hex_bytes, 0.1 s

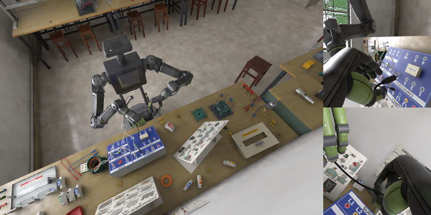R -157 908 404, 47 82 -33, 66 -58 -48, 0, tips 16 42 107, 19 51 108, 7 45 65, -10 42 58, -22 41 52. L -86 910 511, -13 77 -63, 98 1 -19, 25, tips 15 -27 124, 21 -67 125, 4 -67 125, -12 -68 122, -27 -69 109. Base. Camera 2018, -4 86 51, 100 4 0

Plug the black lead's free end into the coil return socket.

8098008007E98457BDFFF8008008008008008008007FE7F380180D7EB7FA80E7F98347FF76D800800800BB7800800800800800800800800800800800800800800800800800800
